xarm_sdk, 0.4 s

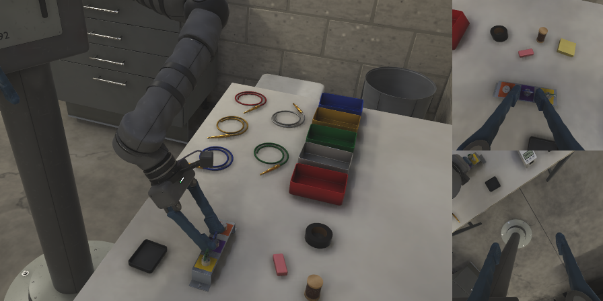R 399 -195 327, 0 0 -100, 16 -99 0, 124. L 671 105 56, 49 30 -82, 51 -86 0, 33. Camera 1170 -301 744, -61 53 -59, 64 77 3
right.set_servo_cartesian([399.5, -195.1, 327.5, -179.9, 0.0, 9.5])
right.set_gripper_position(850)
left.set_servo_cartesian([670.6, 105.2, 56.0, -180.0, -35.1, 30.9])
left.set_gripper_position(226)

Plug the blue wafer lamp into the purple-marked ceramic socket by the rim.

left.set_servo_cartesian([664.9, 102.0, 56.9, -179.7, -35.2, 30.7])
left.set_gripper_position(264)
